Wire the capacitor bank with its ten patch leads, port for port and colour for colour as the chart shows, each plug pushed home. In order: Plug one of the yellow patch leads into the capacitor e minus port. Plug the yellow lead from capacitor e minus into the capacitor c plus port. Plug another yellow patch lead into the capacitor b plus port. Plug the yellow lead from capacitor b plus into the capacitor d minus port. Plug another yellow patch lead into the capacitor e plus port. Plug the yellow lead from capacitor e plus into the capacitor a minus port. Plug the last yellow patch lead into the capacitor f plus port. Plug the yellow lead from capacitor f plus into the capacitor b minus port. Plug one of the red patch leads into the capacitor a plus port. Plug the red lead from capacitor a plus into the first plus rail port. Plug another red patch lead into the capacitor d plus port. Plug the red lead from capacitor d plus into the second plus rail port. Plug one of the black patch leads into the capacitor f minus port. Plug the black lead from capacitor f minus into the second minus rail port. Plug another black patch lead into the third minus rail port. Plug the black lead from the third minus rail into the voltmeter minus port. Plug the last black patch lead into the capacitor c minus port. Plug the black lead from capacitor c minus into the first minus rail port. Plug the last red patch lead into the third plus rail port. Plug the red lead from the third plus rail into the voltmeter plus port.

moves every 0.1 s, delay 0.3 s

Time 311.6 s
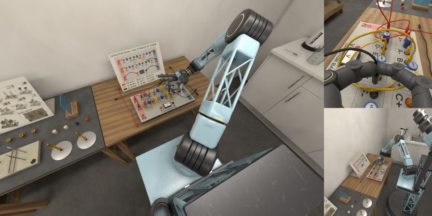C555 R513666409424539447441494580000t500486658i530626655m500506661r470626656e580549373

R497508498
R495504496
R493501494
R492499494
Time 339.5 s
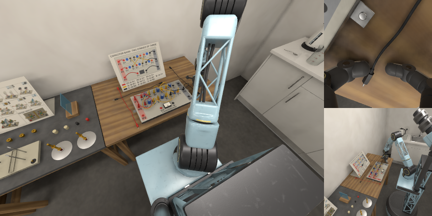C555 R576691425513599500544494590024t500474658i530625657m500522660r470624657e544526364

Rt500505501m500495500
hold
Rt500503501m500495500
Rt500502501m500495500
Rm500495500
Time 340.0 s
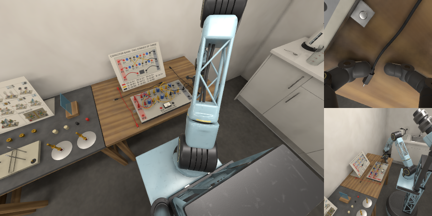C555 R576691425513599500544494590019t500477657i530625657m500519660r470624657e544526364

Rt500502502m500495501
Rt500503502m500496501
Rm500496501
Rt500503501m500495500
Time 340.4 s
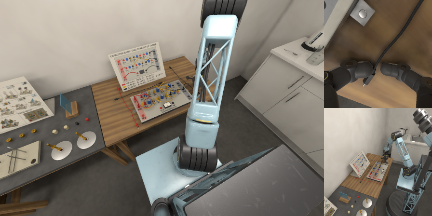C555 R576691425513599500543494590010t500480656i530625657m500513660r470624657e544526364

Rt500503501
Rt500503501m500497500
Rt500498502m500496501
Rm500496501
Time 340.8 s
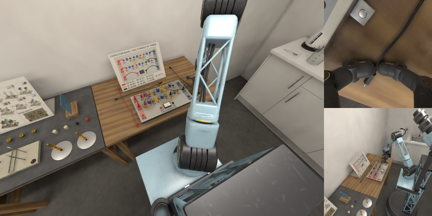C555 R576691425513599501543494590002t500483656i530625657m500508660r470624657e544526364

Rt500499501m500499500
Rt500503500i500498501m500496498r500498501
R500500499i500497503r500497503
R500494500i500497503m500496498r500495504
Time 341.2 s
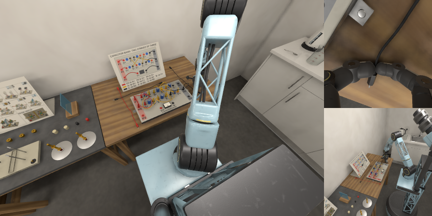C555 R576691425513599501543494590000t500483657i530625657m500506660r470624657e544526364

R499483500t500503500i500495504r500495504
R498471501i500497502m500495497r500498502
R497468501t500503499i500498501r500502498
R498473501i500502499r500503497
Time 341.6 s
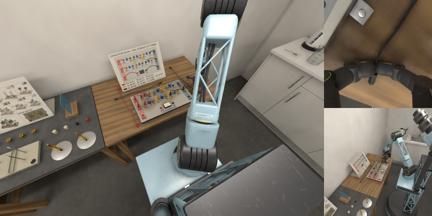C556 R576688425513599501543494590000t500484657i530621660m500506660r470617663e544525362

R499483501t500504499m500494497r500501499
Rt500504498i500502499m500493496r500501499
Rt500505498i500499501m500492496r500501499
Ri500497502m500491495r500501499
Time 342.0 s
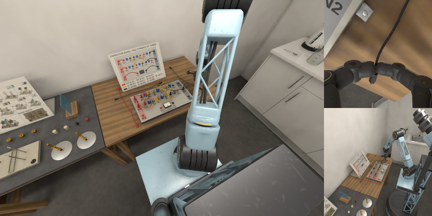C555 R575678425513599501543493590000t500485657i530616665m500506660r470614666e542520356

Ri500496503m500492496r500501499
Rt500503499i500499500m500494497r500504497
Ri500499500r500506496
hold
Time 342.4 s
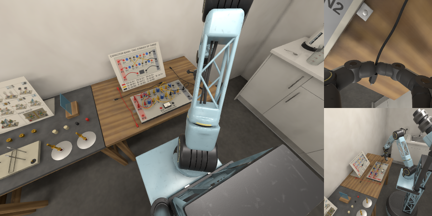C555 R575677425513599501543494590000t500485658i530614666m500506660r470610669e542519355

Rt500504498i500498501r500505496
Ri500504497r500505496
Ri500512491r500507494
Rr500508493
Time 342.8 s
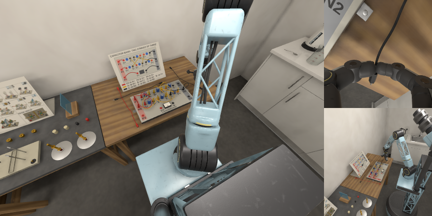C555 R575677425513599501543494590000t500485658i530613666m500506661r470615665e542519355

Ri500509492r500508493
hold
Ri500503497
Ri500505495
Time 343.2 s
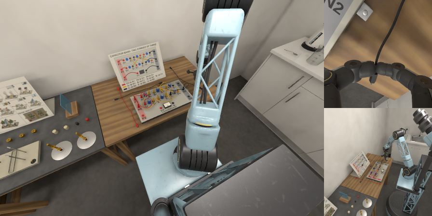C555 R575677425513599501543494590000t500485658i530624657m500506661r470623658e542519355

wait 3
R500492500501500501500
R500482501501499503500
R500468500502499506500
R498457500504498508500
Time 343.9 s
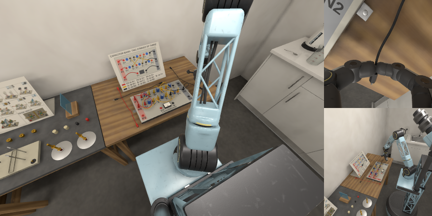C555 R575677425513599501543494590000t500485658i530624658m500506661r470627655e542518354

R493445497506498512500
R487438494507497515500
R482441490507496518500
R477450487508495520500
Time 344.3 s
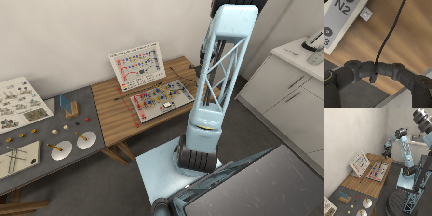C556 R574666426506600504542493590000t500485658i530624658m500506661r470626655e546513345

R474466486509494523500
R474480485510494524500
R476497487510495526500
R479512488510495527500
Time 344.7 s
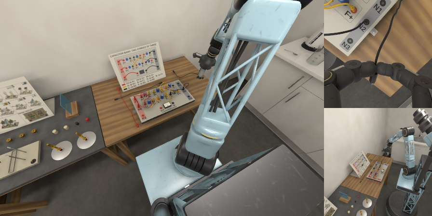C555 R567642422483597515539493592000t500485658i530624658m500506661r470626655e551503325

R482524490511495528500
R488531493510496526500
R493534495509497523500e548531535
R495536496508497521500e542536542
